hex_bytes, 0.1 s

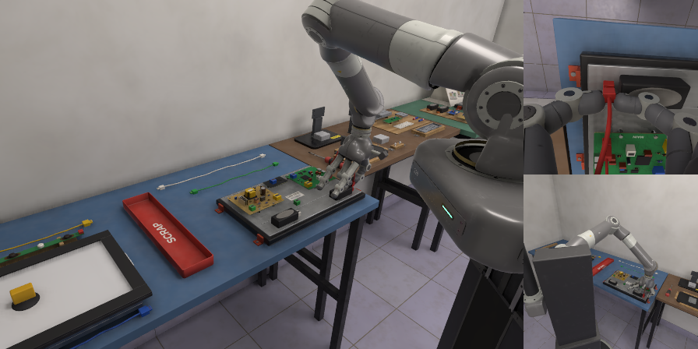R 316 590 1074, -3 100 -2, -76 -4 -64, 7, tips 0 -18 157, 30 126 156, 0 13 158, -30 126 155. Base. Camera 1447, 1 46 89, 100 -3 0

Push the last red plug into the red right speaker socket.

8007FF80F800800800FFF800800800800800800800800800800800800800800800
